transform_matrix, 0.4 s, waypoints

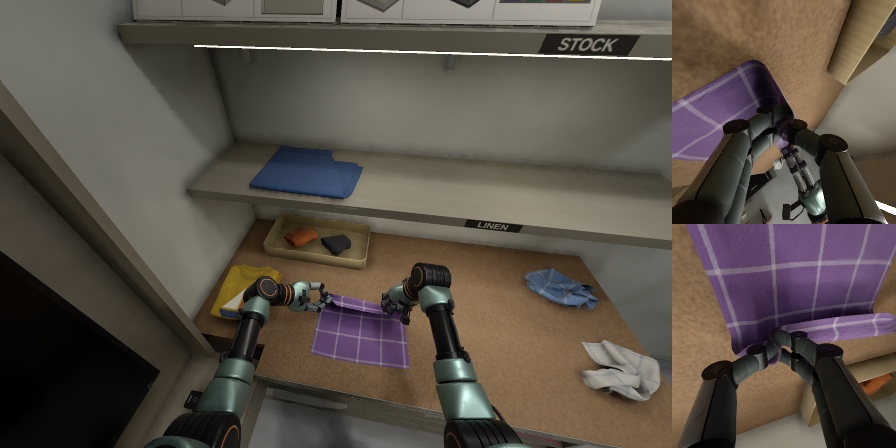R 548 -164 882, 22 26 -94, 12 95 29, 0, tips 0 -14 143, 12 -3 145, -12 -3 145. L 581 32 881, 34 -69 -64, 74 -23 64, 0, tips 0 1 144, 12 -3 148, -12 -1 146. Base. Head 0 42. Camera 137 0 1604, 74 0 -67, 0 -100 0
right matrix: -0.969 0.122 0.216 0.548 0.177 0.951 0.255 -0.164 -0.174 0.286 -0.942 0.882; gripper: 0.000; thumb: 0.000 -0.014 0.143; index: 0.012 -0.003 0.145; middle: -0.012 -0.003 0.145
left matrix: 0.587 0.736 0.339 0.581 0.686 -0.229 -0.691 0.032 -0.431 0.637 -0.639 0.881; gripper: 0.000; thumb: 0.000 0.001 0.144; index: 0.012 -0.003 0.148; middle: -0.012 -0.001 0.146
base: 0.000 0.000 0.000
head: 0.001 0.734

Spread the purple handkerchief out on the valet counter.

right matrix: -0.979 0.137 0.150 0.521 0.174 0.947 0.271 -0.160 -0.105 0.291 -0.951 0.881; thumb: 0.000 0.004 0.134; index: 0.012 -0.017 0.136; middle: -0.012 -0.019 0.135
left matrix: 0.695 0.661 0.282 0.554 0.619 -0.351 -0.703 0.038 -0.366 0.663 -0.653 0.881; thumb: 0.000 -0.022 0.129; index: 0.012 0.020 0.135; middle: -0.012 0.018 0.135
